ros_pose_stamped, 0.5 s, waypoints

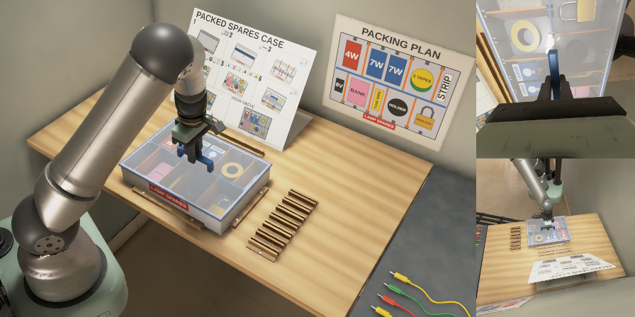R 447 177 95, 0 0 -100, -93 -37 0, 16. Base. Camera -2 -672 1016, 41 59 -70, 83 -56 1
pose: {position: {x: 0.4474, y: 0.1771, z: 0.0946}, orientation: {x: -0.827, y: 0.562, z: 0.000, w: 0.000}}
gripper: {position: 0.0156}
base: {forward: 0.0000, left: 0.0000, turn_left: 0.000}

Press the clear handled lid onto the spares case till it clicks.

pose: {position: {x: 0.4474, y: 0.1772, z: 0.0956}, orientation: {x: -0.827, y: 0.562, z: 0.000, w: 0.000}}
gripper: {position: 0.0396}
base: {forward: 0.0000, left: 0.0001, turn_left: 0.000}
